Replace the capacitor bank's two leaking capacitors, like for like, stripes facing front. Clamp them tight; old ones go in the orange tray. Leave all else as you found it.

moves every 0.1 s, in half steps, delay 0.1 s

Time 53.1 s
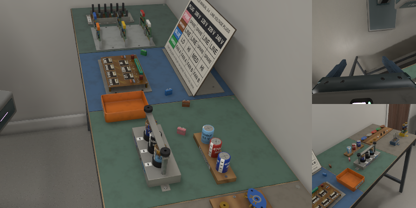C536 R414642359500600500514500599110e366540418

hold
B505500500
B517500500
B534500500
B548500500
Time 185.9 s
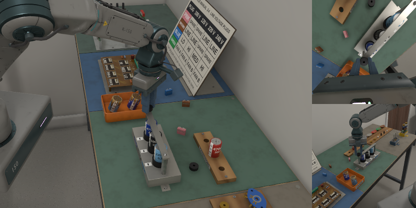C536 R501657460500600500439500420023e441562407

R500500500498618501500
R500500500498618501500
R500500500498618501500
R500500500498618501500
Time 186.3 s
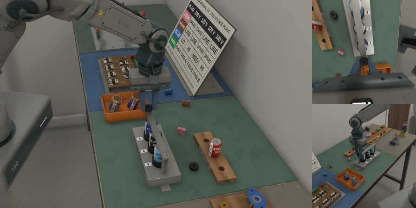C536 R501657460500600500400500491023e438556416

R500500500498618501500e490484538
R502500499498618501500
R502500499498620501500
R502500499498620501500
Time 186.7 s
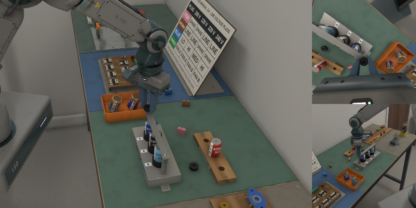C536 R501657460500600500419500559023e435552424

R502500499498618501500
R502500499500618500500
R502500499500618500500
R502500499498618501500e496494525
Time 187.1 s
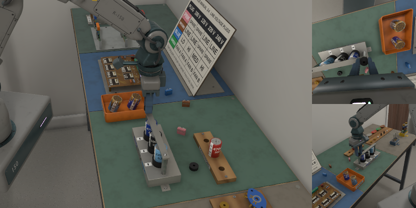C536 R501657460500600500489500599023e433549432

R502500499498618501500
R502500499498620501500
R502500499498618501500
R502500499498618501500
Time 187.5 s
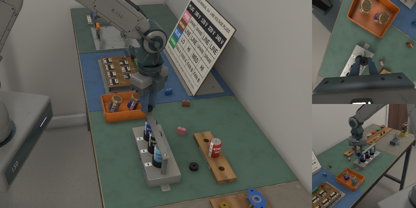C536 R501657460500600500573500568023e432548437

R502500499498618501500
R501500497498618501500
R501500497498618501500
R501500497498618501500
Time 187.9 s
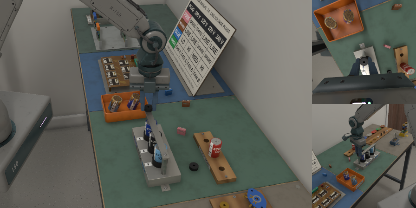C536 R501657460501600500600499492023e431547443

R501500497498620501500e499500519
R501500497500620500500
R501500497500594500500
R501500497499550503500
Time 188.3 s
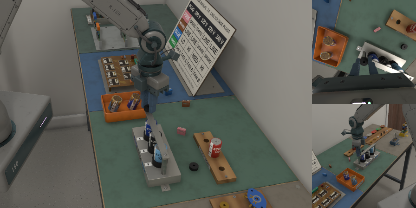C536 R501657460501600500562500422023e430547448

hold
hold
R501500497500498500500
hold
hold
R500500500500500500500
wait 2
